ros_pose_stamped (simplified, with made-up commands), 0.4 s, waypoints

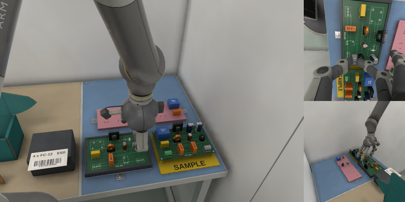R 411 -236 89, 6 1 -100, 99 14 6, 7, tips 0 -16 176, 30 99 175, 0 14 178, -30 96 176. Base. Camera -66 -209 633, 77 -10 -63, -8 -100 6
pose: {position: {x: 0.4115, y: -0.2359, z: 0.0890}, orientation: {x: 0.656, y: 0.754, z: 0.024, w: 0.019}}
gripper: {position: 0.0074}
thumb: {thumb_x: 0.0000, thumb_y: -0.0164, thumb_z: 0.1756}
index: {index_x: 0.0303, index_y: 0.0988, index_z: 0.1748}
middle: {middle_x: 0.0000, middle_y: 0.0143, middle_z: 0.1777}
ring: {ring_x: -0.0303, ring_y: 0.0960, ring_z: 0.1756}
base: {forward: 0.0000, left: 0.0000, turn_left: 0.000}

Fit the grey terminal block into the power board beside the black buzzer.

pose: {position: {x: 0.3928, y: -0.2483, z: 0.0568}, orientation: {x: 0.657, y: 0.754, z: 0.021, w: 0.016}}
gripper: {position: 0.0000}
thumb: {thumb_x: 0.0000, thumb_y: -0.0067, thumb_z: 0.1717}
index: {index_x: 0.0303, index_y: 0.0945, index_z: 0.1766}
middle: {middle_x: 0.0000, middle_y: 0.0006, middle_z: 0.1724}
ring: {ring_x: -0.0303, ring_y: 0.0944, ring_z: 0.1762}
base: {forward: -0.0002, left: 0.0000, turn_left: 0.000}
